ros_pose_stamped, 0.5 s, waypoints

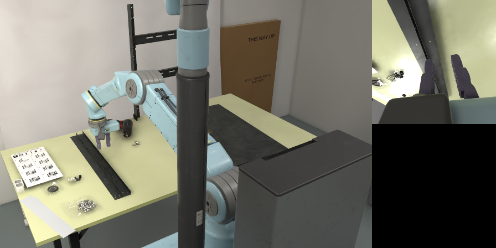R 723 89 819, -1 0 -100, -2 -100 0, 26. Base. Camera -532 497 1539, 76 -48 -44, -54 -84 0
pose: {position: {x: 0.7233, y: 0.0891, z: 0.8193}, orientation: {x: 1.000, y: -0.009, z: -0.003, w: 0.002}}
gripper: {position: 0.0256}
base: {forward: 0.0000, left: 0.0000, turn_left: 0.000}

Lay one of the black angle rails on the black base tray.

pose: {position: {x: 0.7239, y: 0.0856, z: 0.7664}, orientation: {x: 1.000, y: -0.009, z: -0.002, w: 0.001}}
